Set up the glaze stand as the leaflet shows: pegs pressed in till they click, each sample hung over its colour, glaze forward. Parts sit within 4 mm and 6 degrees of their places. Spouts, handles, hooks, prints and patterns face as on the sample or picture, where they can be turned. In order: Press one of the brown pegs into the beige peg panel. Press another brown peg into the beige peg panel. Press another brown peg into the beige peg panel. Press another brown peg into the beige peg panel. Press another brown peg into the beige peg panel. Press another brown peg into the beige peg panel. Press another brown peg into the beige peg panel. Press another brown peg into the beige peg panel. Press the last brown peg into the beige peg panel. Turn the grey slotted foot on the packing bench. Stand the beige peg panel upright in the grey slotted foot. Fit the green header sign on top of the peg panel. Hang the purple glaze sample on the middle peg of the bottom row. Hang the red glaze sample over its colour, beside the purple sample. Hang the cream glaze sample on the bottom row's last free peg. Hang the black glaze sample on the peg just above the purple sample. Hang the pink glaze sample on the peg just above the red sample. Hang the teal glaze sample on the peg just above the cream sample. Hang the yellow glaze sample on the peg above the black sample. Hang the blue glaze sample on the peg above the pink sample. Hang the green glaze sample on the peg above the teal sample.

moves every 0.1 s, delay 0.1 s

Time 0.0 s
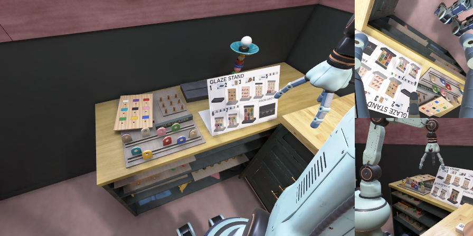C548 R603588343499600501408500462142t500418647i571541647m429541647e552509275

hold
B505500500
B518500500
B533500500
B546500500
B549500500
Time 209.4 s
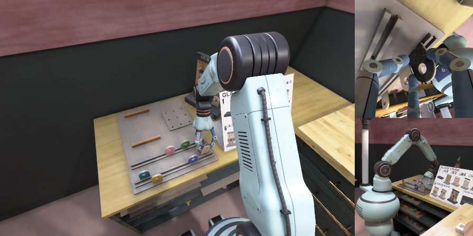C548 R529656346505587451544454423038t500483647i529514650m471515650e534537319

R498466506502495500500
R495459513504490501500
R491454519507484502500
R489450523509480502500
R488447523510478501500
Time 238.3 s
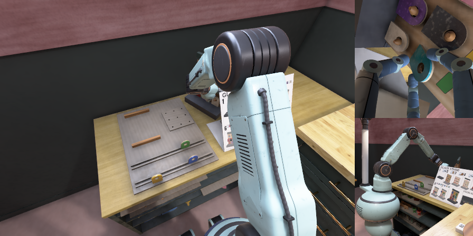C548 R550633413553563557543422546038t500483647i529514649m472514649e531534316

R504506504517500484500
R504506503518500483500
R502504502513499488500
hold
R500498499494500506500
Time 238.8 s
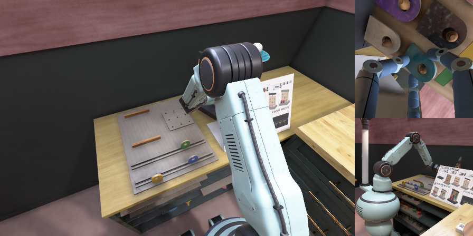C548 R553634415565531570521405523037t500483647i529514649m473514649e526544323

R498496497483501515500
R497494497481501518500
R496495499484500516500
R498498501491499509500
R499501501
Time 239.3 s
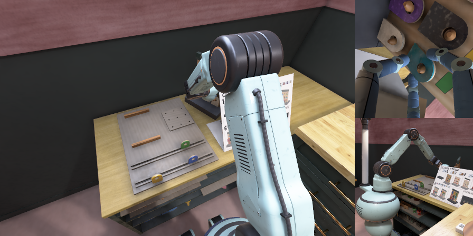C548 R551633414555559559540419543037t500483647i529514649m473514649e530536317

R500501500499500501500
hold
R500500500
hold
Ri506504500m494504500
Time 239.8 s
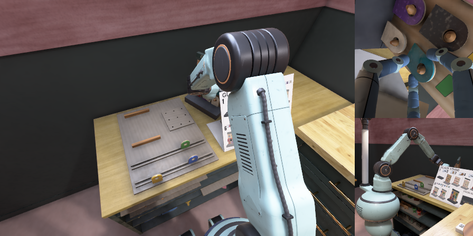C548 R551634414553562557542422546037t500483647i529514649m473514649e531535317

hold
Ri507504500m494504500
Rm495503500
Ri501501499m499501499
Ri499500499
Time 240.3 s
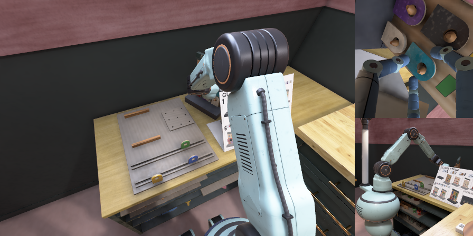C548 R551634414553562557542422546047t500483647i535518649m466518649e531535317

Rm502499499
hold
hold
hold
R498498498
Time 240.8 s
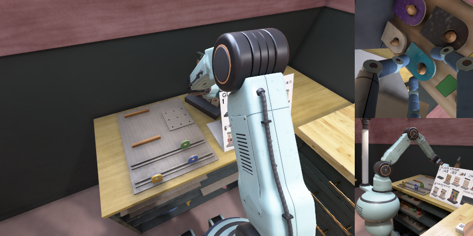C548 R551634414553562557542422546046t500483647i534518648m467518648e531535317

R495496496
R492495493
R490494491m499501500
R486494486i500501499m499501499
R482495482
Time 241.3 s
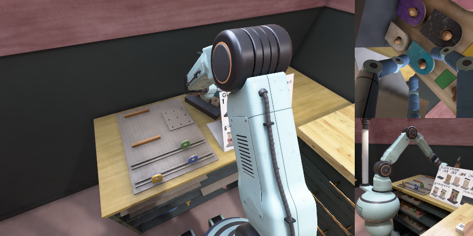C548 R548632411553562558542422546046t500483647i534518648m467518648e530533314

R476498478498498500500m499501499
R470502475496495501500i501501499
R463506470492492502500
R456509465490489503500
R453510461489487503500
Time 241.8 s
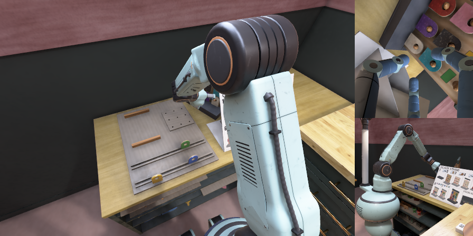C548 R530632396546568557539427556048t500483647i534519647m466519647e525528307

R455511459488487503500
R457510456488486503500
R459509454489485503500
R462508452489485503500
R464508450489485503500
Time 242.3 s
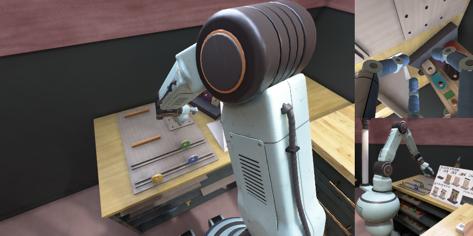C548 R507638373528580552524441577048t500483647i534519646m466519647e521522296

R466507448489485503500
R469507446489485503500
R472506444489484503500
R474505442489483503500
R478505442490484503500
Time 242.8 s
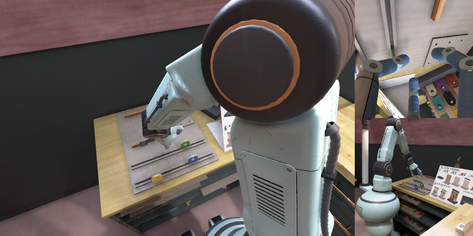C548 R490641344511590542502458591048t500483647i534519646m466519647e521516284

R480505440490483503500
R485504440490483503500
R488504440491483503500
R492505446492484503500
R496507457493487502500
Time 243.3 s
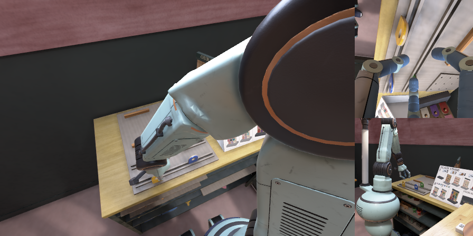C548 R481643311496596528475471592048t500483647i534519646m466519647e525511274

R498512475495492501500
R498515492
R499511499
hold
hold
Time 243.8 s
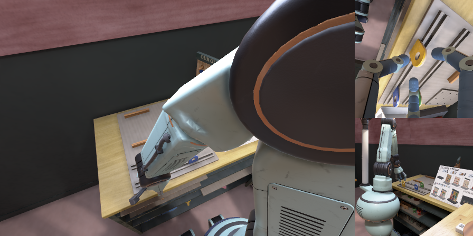C548 R480649302492597523466476591048t500483647i534519646m466519647e524511273

hold
R500508502
R501516504
R501518503
R500515502
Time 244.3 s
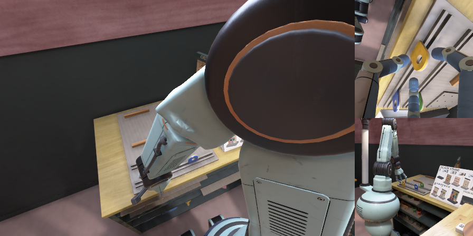C548 R480653303492597522466476591048t500483647i534519646m466519647e520513275

R499512501
R499509501
R500507500
R500505500
hold
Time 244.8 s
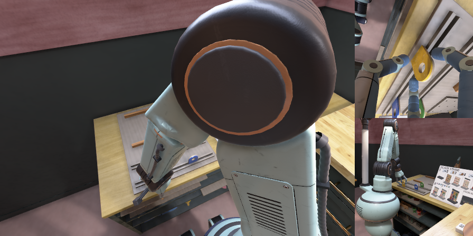C548 R480659303492597523466476591048t500483647i534519646m466519647e514516279

hold
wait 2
Ri494497501m507496500
Ri496498502m504498502
Ri496498501m504498501
Ri495497501m505497501
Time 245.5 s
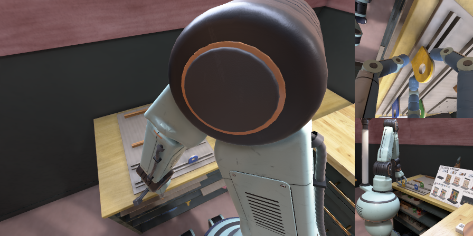C548 R480659304492597523466476591043t500483647i531518647m469517648e514517279

Ri494497500m507496500
Ri494497500m507497499
Ri493498500m508497499
Ri492498499
hold
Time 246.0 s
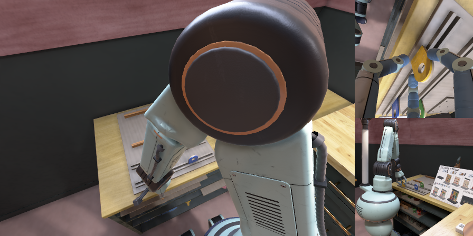C548 R480659304492597523466476591039t500483647i529515649m472515649e514517279

hold
R500497500
R500493500
R501488500
R500484500
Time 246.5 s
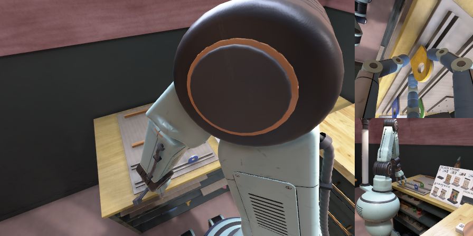C548 R480657303492597523466476591038t500483647i529515649m472514649e515516279

R500483501
R500483502500501500500
R499479507501502500500
R498475515502504500500
R497477533504508499500
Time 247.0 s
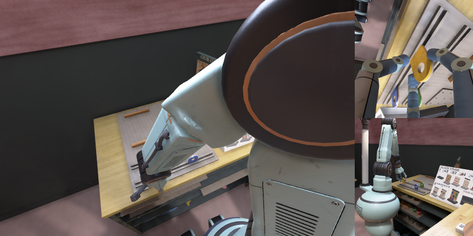C548 R480649304492597523467476591038t500483647i529515649m472514649e524512273

R496483550506512499500
R497486559507515498500
R501487560508515498500
R506487560509515498500
R510487559509515498500
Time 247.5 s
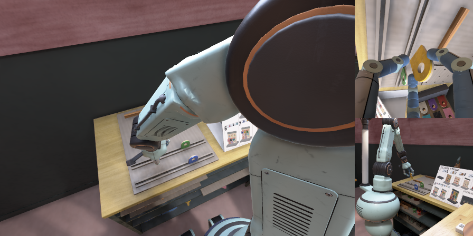C548 R479638330500594533487467594038t500483647i529515649m472514649e524513277

R513488559509515498500
R516488559509515498500
R520486557509515498500
R523486555510515498500
R526486553510515498500
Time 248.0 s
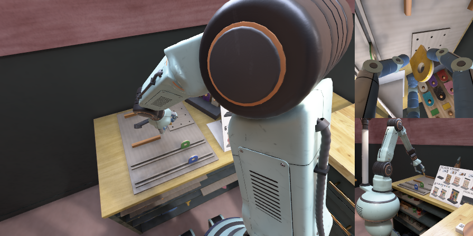C548 R487631362514589544511454588038t500483647i529515649m472514649e521517287

R528485552510514498500
R531485550510514497500
R534485548510515497500
R537484546510514497500
R540484545510514497500
